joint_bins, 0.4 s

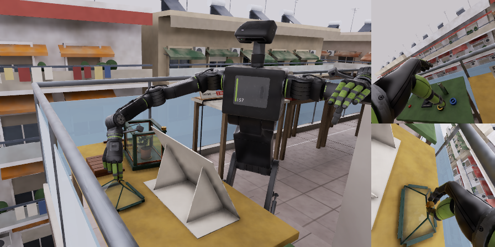R joints 68 46 -76 49 106 -49 -45, 624 -374 95, 0 0 -100, 82 57 0, 13, tips 15 31 124, 24 60 126, 6 59 125, -10 40 59, -21 40 53. L joints 77 83 -57 110 84 -35 21, 535 331 441, 54 -31 -78, -78 16 -60, 96, tips 15 12 123, 21 -106 124, 4 -106 125, -13 -107 122, -28 -104 102. Torso joints 458. Base. Camera 1352 274 609, -86 -42 -29, -45 89 3

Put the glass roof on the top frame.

154 148 118 157 121 113 157 0 129 131 126 128 127 127 128 127 128 128 129 126 128 128 127 128 128 128 128 128 128 128 255 128 128 128 128 128 128 128 128 128 128 128 128 128 128 128 127 128 128 128
